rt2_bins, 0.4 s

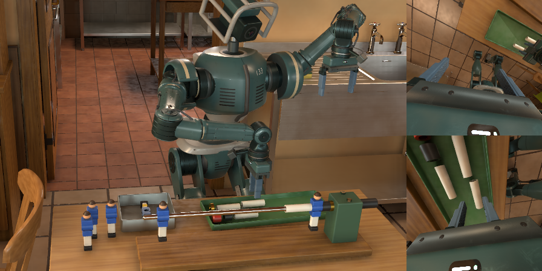R 389 -73 66, 1 0 -100, -99 16 0, 38. L 345 234 372, 0 0 -100, 0 -100 0, 110. Base. Camera 1870 -972 984, -83 39 -39, 41 91 5

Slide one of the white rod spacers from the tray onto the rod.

0 123 129 99 128 128 130 167 128 128 128 128 128 128 0 128 128 128
